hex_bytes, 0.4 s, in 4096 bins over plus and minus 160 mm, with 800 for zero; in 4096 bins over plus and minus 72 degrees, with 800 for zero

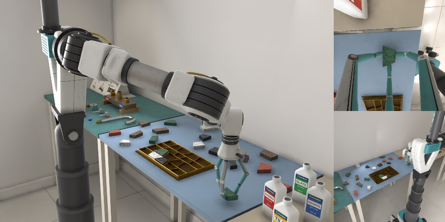R 227 709 1185, 0 100 0, -100 0 -3, 40, tips 0 -28 199, 23 14 199, -22 13 199. Base. Camera 752, 0 31 95, 100 0 0

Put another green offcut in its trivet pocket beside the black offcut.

473ABC7308007FC7DDDA38008008008107F3800800800800800800800
